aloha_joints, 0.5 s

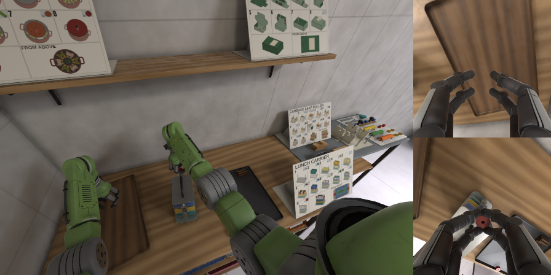R joints -14 34 46 17 139 120 -152, 640 -60 1037, 0 0 -100, 56 -83 0, 0, tips 19 -8 146, 18 5 146, -18 9 145, -18 -6 146. L joints 10 17 44 44 131 133 22, 593 290 998, -1 0 -100, 16 99 0, 27, tips 18 21 147, 18 -21 147, -18 -22 147, -18 22 147. Torso joints 833. Base. Camera 117 -26 1689, 72 -25 -65, -32 -95 0
[0.178, 0.298, 0.767, 0.766, 2.290, 2.317, 0.376, 0.21, 0.018, 0.021, 0.147, 0.018, -0.021, 0.147, -0.018, -0.022, 0.147, -0.018, 0.022, 0.147, -0.240, 0.597, 0.803, 0.299, 2.423, 2.102, -2.646, 0.00, 0.019, -0.008, 0.146, 0.018, 0.005, 0.146, -0.018, 0.009, 0.145, -0.018, -0.006, 0.146, 0.833, 0.000, 0.000, 0.000]

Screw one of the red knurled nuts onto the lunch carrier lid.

[0.178, 0.303, 0.763, 0.763, 2.291, 2.315, 0.378, 0.21, 0.018, 0.022, 0.147, 0.018, -0.021, 0.147, -0.018, -0.022, 0.147, -0.018, 0.021, 0.147, -0.239, 0.597, 0.782, 0.308, 2.438, 2.078, -2.634, 0.00, 0.019, -0.005, 0.145, 0.018, 0.002, 0.145, -0.018, 0.006, 0.144, -0.018, -0.002, 0.145, 0.833, 0.000, 0.000, 0.000]
